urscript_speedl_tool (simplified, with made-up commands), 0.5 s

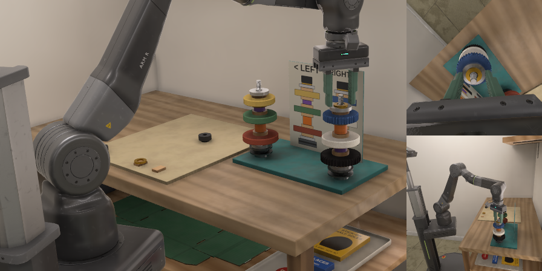R 277 420 1439, 0 100 0, -99 0 -16, 42. Base. Camera 617, -2 32 95, 100 6 0

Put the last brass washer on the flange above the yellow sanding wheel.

speedl(in_tool([-0.016, 0.030, -0.060, 0.01, 0.01, -0.03]), a=5)
rq_move(158)
set_base([0.000, 0.000, 0.000])
